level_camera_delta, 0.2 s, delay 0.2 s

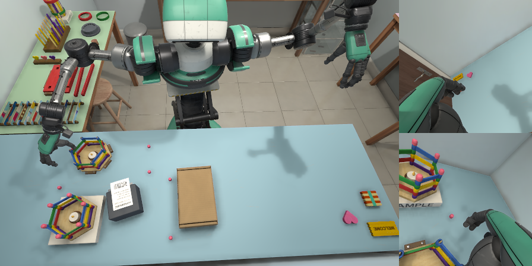R -556 785 324, 5 100 1, -65 4 -76, 79, tips 15 2 125, 23 95 126, 6 96 125, -10 40 66, -21 39 60. L 492 512 531, 0 100 -1, -20 1 98, 96, tips 15 12 123, 21 -106 124, 4 -106 125, -13 -107 122, -28 -104 102. Base. Camera 912, 1 88 48, 100 -1 0

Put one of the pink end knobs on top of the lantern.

R461525420499487504465t500520500i500483500m500481500r500500500l500500500 L500500499 B500500500
